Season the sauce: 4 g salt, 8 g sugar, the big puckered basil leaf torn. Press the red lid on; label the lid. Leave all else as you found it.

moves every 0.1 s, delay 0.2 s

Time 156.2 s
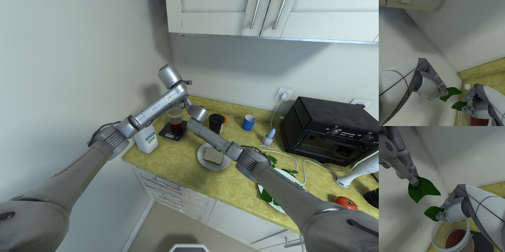C541 R474614430415543530526485595000t517545635i519558636m507549568r489546560e561607318 L474584425490591540513541410000t517459636i518446635m507452568r488453560e425589327 E500541

R502502498494499496500t502523491 Lt501486495
Rt503523491 L500498498t501486495
R500499498499500499500t503523491 Lt501486495
Rt503523491 Lt502486496
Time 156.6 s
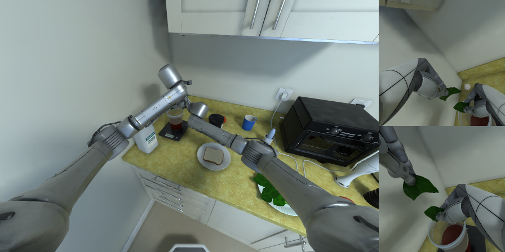C542 R475616429417550525525492597000t517545635i519558636m507549567r489546560e564601321 L474584425490591540513541410000t517459636i518446635m507452568r488453560e425589327 E500541

Rt503523491 Lt502486496
Rt503523491 Lt502486496
Rt502515494i502484494m500499503r500499502 Lt502486496
Rt499499498i499500498m500499506r500497506 Lt502486496
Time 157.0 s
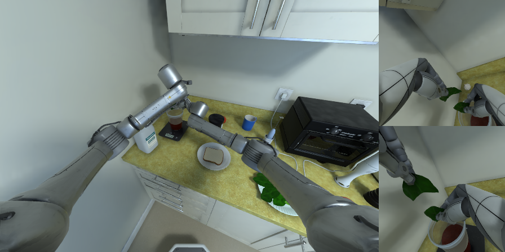C541 R475616429417550525525493597000t517545635i519558636m507549567r489546560e564601321 L474584425490591540513541410000t517459636i518446635m507452568r488453560e425589327 E500541

Rt498486499i497514500m500497509r500498507 Lt502486496
Rt497484499i496517499m500499509r500499506 Lt502486496
Rt498484500m500500503r500500506 Lt502486495
Rt499493500i499505499m500500502 Lt501486495
